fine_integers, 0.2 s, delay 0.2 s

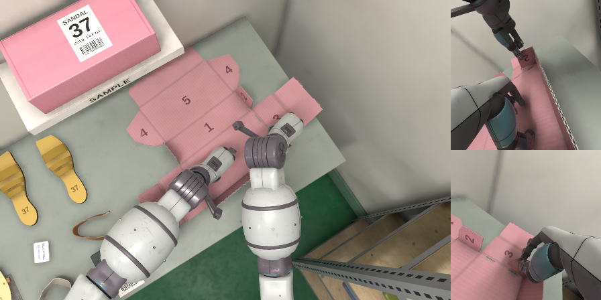R 601 -679 78, 8 0 -100, 20 -98 1, 0, tips 33 58 149, 34 74 152, 8 45 90. L 615 -474 17, 13 2 -99, -39 92 -3, 40, tips 21 -19 146, 21 -103 149, 9 -55 93. Base. Camera 392 -375 1245, 21 -12 -97, -49 -87 0
60098,-67934,7822,31175,3098,1215,0,3329,5753,14913,3438,7399,15165,774,4470,9046,61478,-47391,1734,-6029,29479,-51,3955,2109,-1909,14603,2097,-10337,14944,858,-5471,9267,0,0,0

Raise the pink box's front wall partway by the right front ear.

61244,-67847,6015,31281,3161,1204,0,3607,8702,13194,2918,5230,14187,828,4492,9038,61673,-47282,-442,-5997,29457,-80,2430,2285,-2003,14658,2296,-9294,15041,785,-5469,9279,-11,-1,-4
